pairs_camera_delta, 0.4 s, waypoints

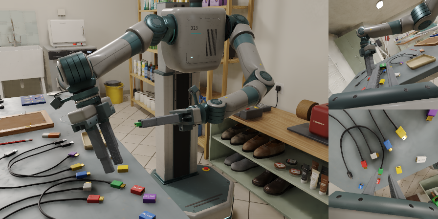R -132 141 742, 33 93 17, 32 -28 90, 37. L -62 42 869, -91 14 -40, -40 3 92, 21. Camera 418, -1 -95 -31

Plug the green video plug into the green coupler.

R: position x=-3 y=+8 z=-8 rotation rx=+0.9 ry=+3.2 rz=+0.6 | L: position x=+0 y=+0 z=+0 rotation rx=-0.1 ry=+0.4 rz=-0.1 grip=-21
